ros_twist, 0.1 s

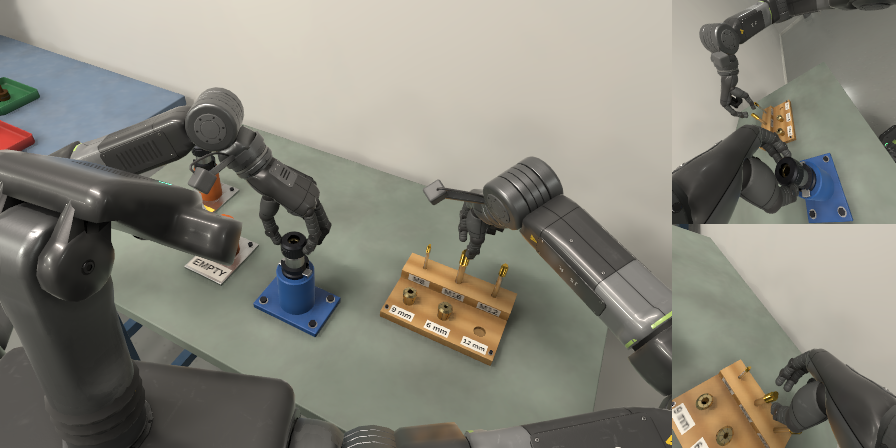R 491 -361 137, 0 0 -100, 100 0 0, 23, tips 15 28 124, 24 65 125, 6 65 125, -10 40 66, -21 39 59. L 429 -77 164, -1 0 -100, 8 100 0, 35, tips 14 -21 124, 24 -71 126, 5 -72 125, -11 -43 56, -22 -42 51. Camera -98 -204 710, 72 8 -69, 13 -99 2

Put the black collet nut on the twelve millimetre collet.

right_twist: {linear: {x: 0.003, y: -0.003, z: -0.068}, angular: {x: 0.00, y: 0.00, z: 0.00}}
right_gripper: {position: 0.023}
right_thumb: {thumb_x: 0.000, thumb_y: 0.000, thumb_z: 0.000}
right_index: {index_x: 0.000, index_y: 0.000, index_z: 0.000}
right_middle: {middle_x: 0.000, middle_y: 0.000, middle_z: 0.000}
right_ring: {ring_x: 0.000, ring_y: 0.000, ring_z: 0.000}
right_little: {little_x: 0.000, little_y: 0.000, little_z: 0.000}
left_twist: {linear: {x: 0.000, y: 0.000, z: 0.000}, angular: {x: 0.00, y: 0.00, z: 0.00}}
left_gripper: {position: 0.037}
left_thumb: {thumb_x: -0.003, thumb_y: 0.020, thumb_z: -0.001}
left_index: {index_x: 0.004, index_y: -0.017, index_z: 0.000}
left_middle: {middle_x: 0.005, middle_y: -0.013, middle_z: 0.000}
left_ring: {ring_x: 0.000, ring_y: 0.000, ring_z: 0.000}
left_little: {little_x: 0.000, little_y: 0.000, little_z: 0.000}
